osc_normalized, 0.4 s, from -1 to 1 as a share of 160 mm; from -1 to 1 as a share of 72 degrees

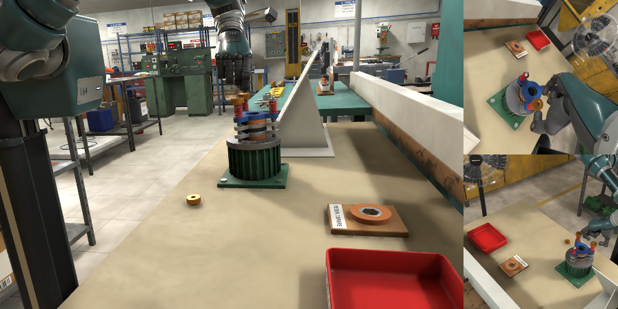R 469 -13 185, 0 0 -100, 13 -99 0, 21, tips 17 22 107, 17 72 108, 6 44 74, -10 40 66, -21 39 60. Base. Camera 484 -772 264, -6 96 -28, 100 5 -7

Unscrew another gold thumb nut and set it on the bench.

[-0.006, -0.005, -0.082, 0.000, 0.000, 0.000, 0.72, 0.001, 0.030, -0.004, 0.003, -0.049, -0.002, 0.005, 0.000, 0.008, 0.000, 0.000, 0.000, 0.000, 0.000, 0.000, 0.000, 0.000, 0.000]
